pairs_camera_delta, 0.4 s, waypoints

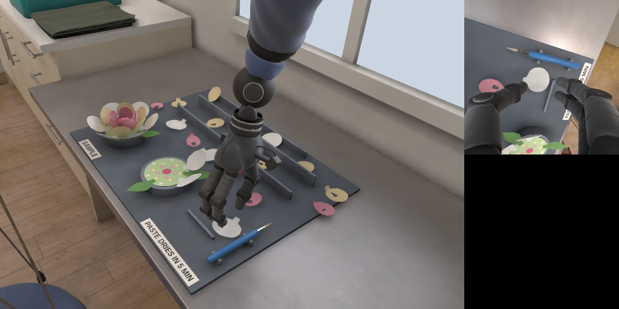R -6 111 796, -17 88 44, -64 24 -73, 52, tips 0 -38 177, 15 36 179, -15 36 179. Base. Camera 634, 3 -80 -60

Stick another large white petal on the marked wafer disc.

position x=-3 y=+10 z=+8 rotation rx=+0.1 ry=+0.6 rz=+0.2 grip=+1 thumb thumb_x=+0 thumb_y=+0 thumb_z=+0 index index_x=+0 index_y=+0 index_z=+0 middle middle_x=+0 middle_y=+0 middle_z=+0 | base forward=+0 left=+0 turn_left=+0.0
